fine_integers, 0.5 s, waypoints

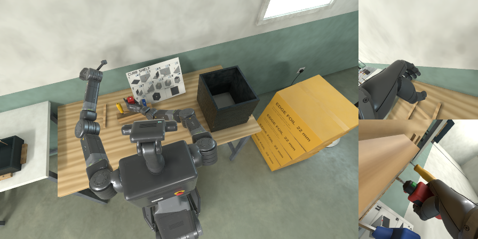R 670 74 920, 100 8 1, -8 100 0, 0, tips 16 36 121, 21 54 123, 5 44 120, -12 49 120, -28 87 110. L 759 260 1123, 36 1 -93, -70 -66 -28, 47, tips 15 -16 124, 21 -78 126, 4 -78 125, -13 -79 121, -27 -80 109. Base. Camera -242 -25 2033, 49 -15 -86, -31 -95 -2
66964,7413,91977,-674,15645,599,0,1595,3564,12089,2072,5446,12287,487,4401,11954,-1230,4935,12022,-2767,8663,10977,75905,26045,112334,-26786,12157,-4874,4723,1505,-1570,12449,2109,-7798,12569,375,-7787,12538,-1290,-7856,12113,-2715,-8043,10914,0,0,0

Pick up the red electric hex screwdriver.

66828,7483,96914,-626,15704,637,0,1933,6799,10458,1952,3458,11413,487,4201,11754,-1149,4430,11829,-2727,8631,10983,75892,26037,112358,-26779,12158,-4870,4713,1458,-1621,12468,2113,-7815,12571,372,-7776,12542,-1295,-7869,12113,-2712,-8061,10912,-4,-4,-1
